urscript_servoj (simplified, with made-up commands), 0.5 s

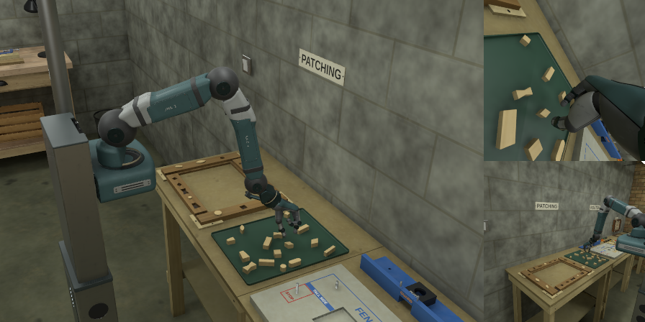R joints 22 61 108 -29 -27, 562 -206 71, -1 -29 -96, 100 -1 0, 16, tips 15 25 125, 15 69 126, 6 44 74. Torso joints 862. Base. Camera -255 -1377 1073, 42 78 -46, 88 -47 0
servoj([0.3854, 1.0699, 1.8777, -0.5052, -0.4742])
rq_move(213)
set_thumb([0.015, 0.025, 0.125])
set_index([0.015, 0.069, 0.126])
set_middle([0.006, 0.044, 0.074])
set_torso([0.862])
set_base([0.000, 0.000, 0.0000])

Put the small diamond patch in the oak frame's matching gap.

servoj([0.3806, 1.0910, 1.8784, -0.5471, -0.5326])
set_thumb([0.015, 0.026, 0.125])
set_base([0.000, 0.000, 0.0005])
